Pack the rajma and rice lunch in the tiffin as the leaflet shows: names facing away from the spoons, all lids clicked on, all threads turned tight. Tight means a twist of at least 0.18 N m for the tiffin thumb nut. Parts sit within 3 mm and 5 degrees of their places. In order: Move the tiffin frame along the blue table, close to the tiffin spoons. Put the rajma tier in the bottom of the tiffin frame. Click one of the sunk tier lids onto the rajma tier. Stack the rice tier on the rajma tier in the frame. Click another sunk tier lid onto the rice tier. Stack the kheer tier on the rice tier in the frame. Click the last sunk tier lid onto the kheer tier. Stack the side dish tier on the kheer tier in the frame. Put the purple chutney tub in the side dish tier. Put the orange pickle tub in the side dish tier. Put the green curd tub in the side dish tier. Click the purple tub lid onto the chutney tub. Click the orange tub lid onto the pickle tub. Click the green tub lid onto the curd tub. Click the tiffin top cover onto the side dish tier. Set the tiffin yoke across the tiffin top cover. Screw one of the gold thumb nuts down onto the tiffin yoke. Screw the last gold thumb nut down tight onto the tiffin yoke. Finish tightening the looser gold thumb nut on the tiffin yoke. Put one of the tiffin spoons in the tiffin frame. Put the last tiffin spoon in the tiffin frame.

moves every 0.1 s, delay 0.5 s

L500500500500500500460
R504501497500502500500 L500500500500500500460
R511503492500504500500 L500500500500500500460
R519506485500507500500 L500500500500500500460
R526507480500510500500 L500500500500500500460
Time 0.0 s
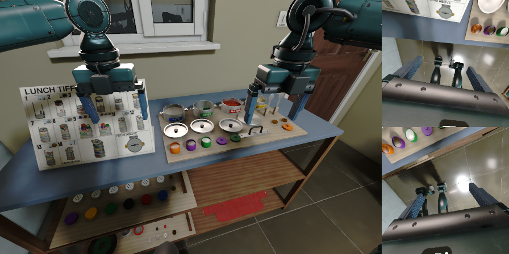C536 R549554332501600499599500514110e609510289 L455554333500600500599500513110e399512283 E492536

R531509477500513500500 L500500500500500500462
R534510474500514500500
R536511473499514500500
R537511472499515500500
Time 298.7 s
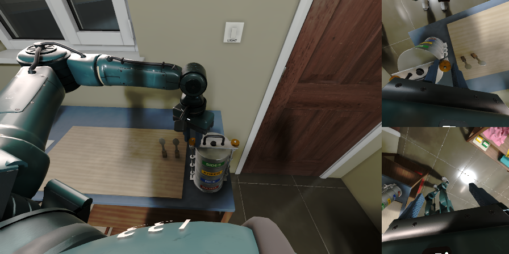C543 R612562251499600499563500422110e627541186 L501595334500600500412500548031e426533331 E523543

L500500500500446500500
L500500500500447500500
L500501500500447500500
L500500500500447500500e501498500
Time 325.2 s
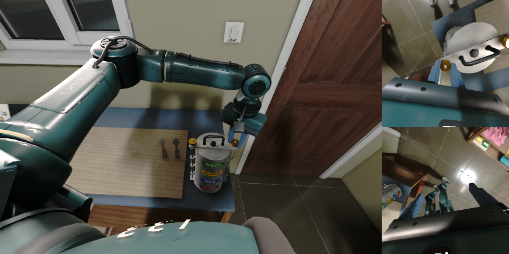C543 R611562251499600499563500422110e627541186 L536595333500600500429500570025e461532334 E523543

L500500500500501500508
hold
hold
L500494500
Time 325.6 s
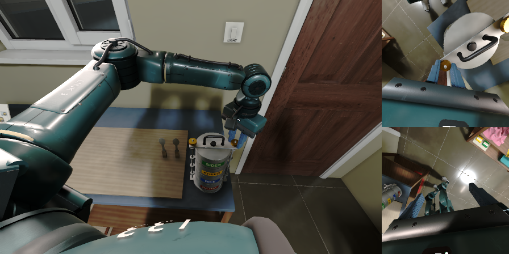C543 R611562251499600499563500422110e627541186 L536595333500600500438500579025e461532334 E523543

L500484500
L499473500500499500500e498484498
L498465500500497500500e497480497
L495468502499492500509
L491481504498486500500
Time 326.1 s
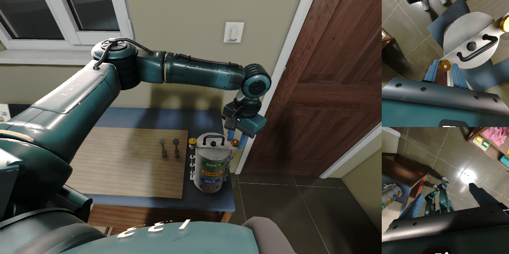C543 R612562251499600499563500422110e627541186 L536595333500600500439500579033e461532334 E523543

L489493505498482501500
L488498505498481501500
L488500504498481501500
L488500505499481501500
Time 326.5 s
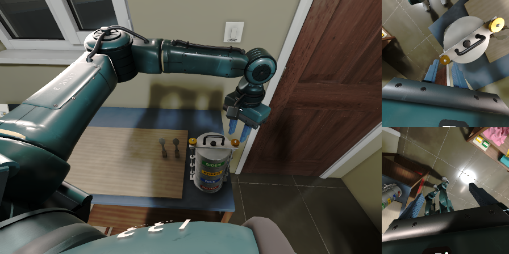C543 R611562251499600499563500422110e627541186 L535583333501600500437500577033e459525333 E523543

L488501505499481501500e488496500
L488500505498481501500
L488500505498481501500
L487501505498481501500
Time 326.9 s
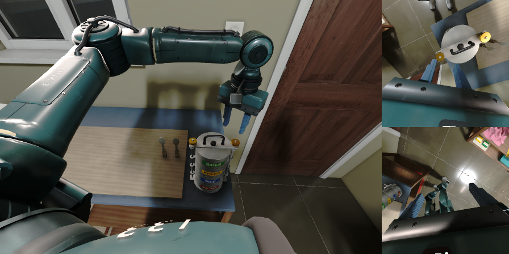C543 R612562251499600499563500422110e627540186 L531579335500600497419502559042e454524333 E523543

L488501505499481501500
L488501505499481501500
L488501505498481502500
L488501505498481502500e491497499
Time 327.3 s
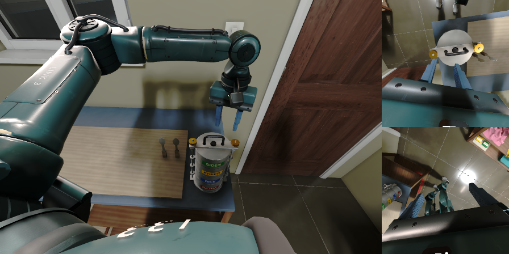C543 R612562251499600499563500422110e627541186 L526580337500600495406502533042e450524333 E523543

L489501504498481502500e490495498
L489501504498481502500
L488502505498481502500
L488502505499482502500
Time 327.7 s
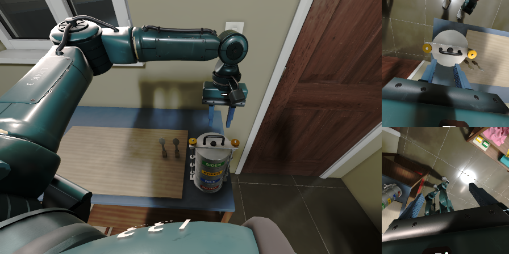C543 R611562251499600499563500422110e627541186 L520580339500600493400501506042e445524333 E523543

L488503505499482502500
L489503505498481502500
L489503504498481503500
L489503504498481503500
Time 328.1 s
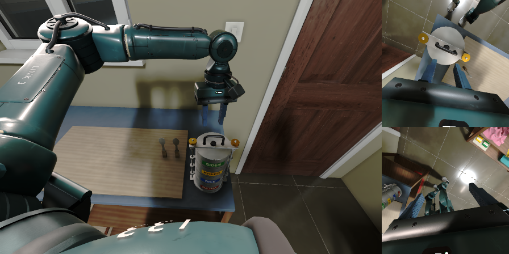C543 R611562251499600499563500422110e627541186 L515581341500599490403497477042e441523333 E523543

L489503504499481503500e492497498
L488504505499481503500e492497498
L488503505498482503500e492498498
L489504505498482503500
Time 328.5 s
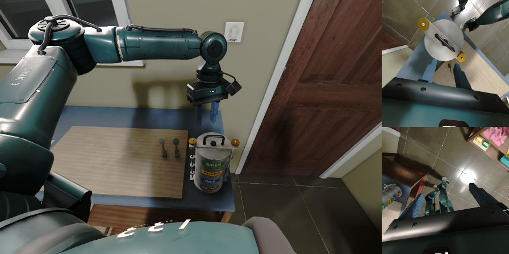C543 R612562251499600499563500422110e627541186 L511582343500599487413494452042e437524332 E523543

L489504505499481503500
L489504504499481503500
L489505504498481503500
L489505504498481503500
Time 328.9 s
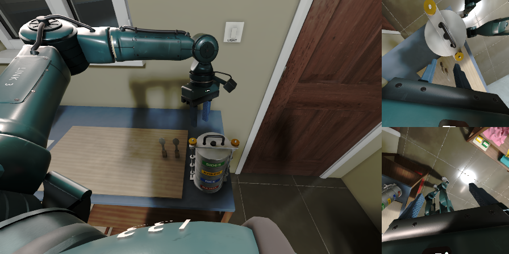C543 R612562251499600499563500422110e627541186 L506583345499599485430489430042e433523331 E523543

L489505505498482504500
L490505504499482504500
L490506504499481504500e495498498
L489506504499481504500
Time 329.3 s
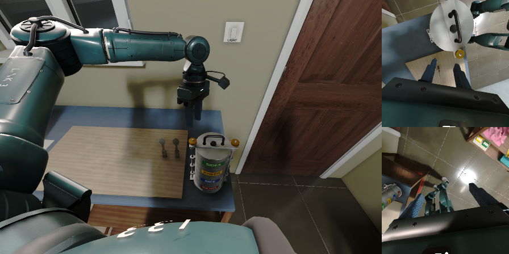C543 R611562251499600499563500422110e627541186 L501585347499599483452485413042e430524331 E523543

L489505505498482504500
L489506504498482504500
L489507504498481504500
L490506504499481504500
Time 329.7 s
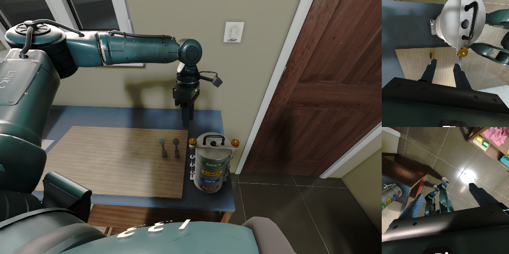C543 R611562251499600499563500422110e627541186 L496587349499598481479481404042e427524330 E523543

L490506505499482505500
L490506505499482505500
L489507504498482505500e497499499
L489506504498481505500e497499499
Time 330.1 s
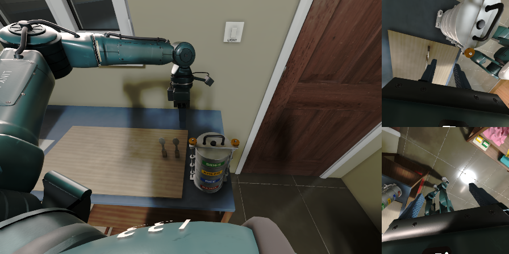C543 R612562251499600499563500422110e627541186 L492590350499598478507478403042e425525330 E523543

L490506505499481505500e497500499
L490507504499482505500e495501498
L489506504499482505500e496502499
L489506504498482505500e497501499
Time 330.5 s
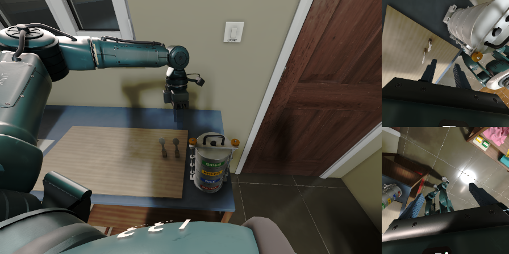C543 R612562251499600499563500422110e627540186 L487592352499597476534478409042e423526329 E523543

L489507504498482505500
L490507505499482506500
L490507505499482506500
L490508504499482506500
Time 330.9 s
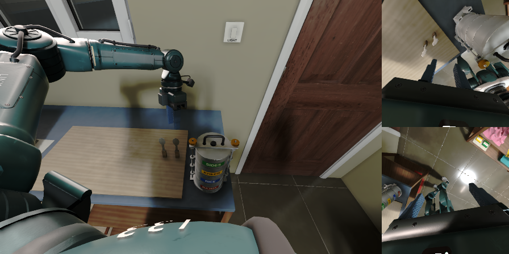C543 R611562251499600499563500422110e627541186 L483595354499596473559479422042e421526329 E523543

L489509504499482506500
L489510504499482506500
L489512504498482506500
L490514504498482506500e501503501
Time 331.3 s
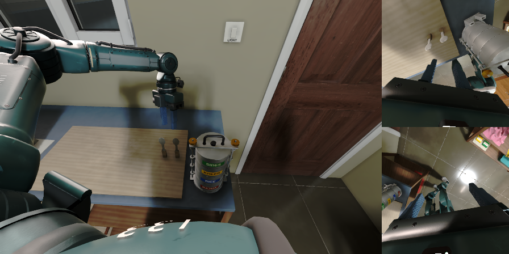C543 R611562251499600499563500422110e627541186 L479598356499596471580483442042e421527328 E523543

L490517505499483506500e502502501
L491519504499484506500
L492521503499487505500
L496521502500492503500
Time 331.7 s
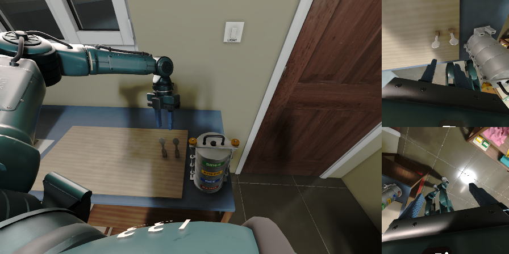C543 R612562251499600499563500422110e627541186 L474602358498595469593490465042e420529328 E523543

L498516501
L499508500500499500500
hold
hold
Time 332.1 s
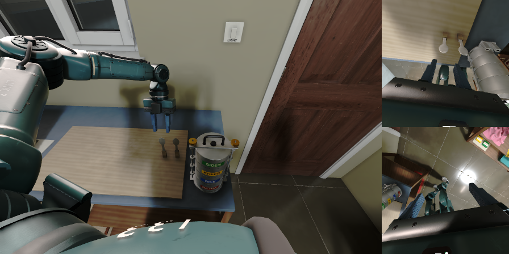C543 R611562251499600499563500422110e627541186 L470609360498594466599498489042e421531329 E523543

hold
hold
hold
hold
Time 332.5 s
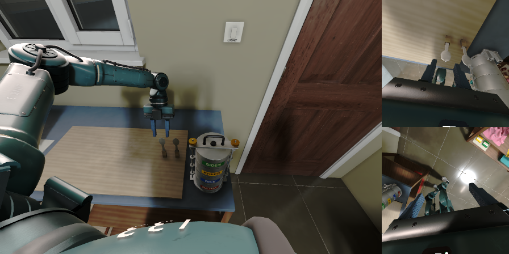C543 R611562251499600499563500422110e627541186 L469615360498594466600500495042e421533329 E523543

L500508500
L500516500
L500520500e501515501
L500518501501500500500
L499516500
L500513500
L500509500
